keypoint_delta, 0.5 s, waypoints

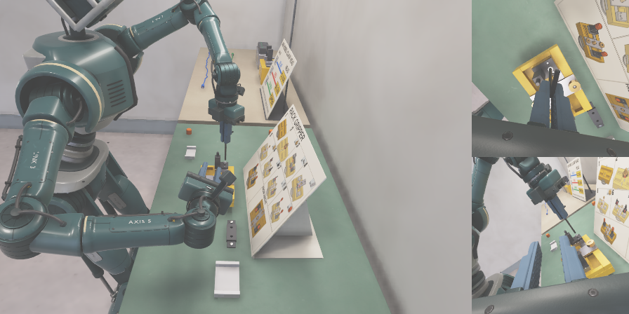R -39 472 697, 5 3 100, 93 37 -6, 24. L -8 523 953, 1 100 1, 73 0 -69, 4. Base. Camera 705, 2 53 85, 100 -5 0

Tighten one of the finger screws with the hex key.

R500500500 L500506500496499503503499497
